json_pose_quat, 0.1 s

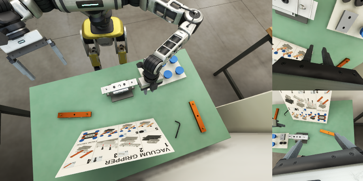R 429 -155 348, 52 24 -82, 42 -91 0, 110. L 490 238 134, 19 2 -98, -25 97 -3, 30. Base. Camera 690 119 762, -32 8 -94, 13 99 4
{"right": {"position": [0.429, -0.155, 0.348], "rotation": [0.066, -0.932, -0.203, -0.294], "gripper": 0.110}, "left": {"position": [0.490, 0.238, 0.134], "rotation": [0.098, -0.128, 0.987, -0.001], "gripper": 0.030}, "base": [0.000, 0.000, 0.000]}

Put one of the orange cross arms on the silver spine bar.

{"left": {"position": [0.507, 0.271, 0.129], "rotation": [0.125, -0.301, 0.945, -0.026]}}
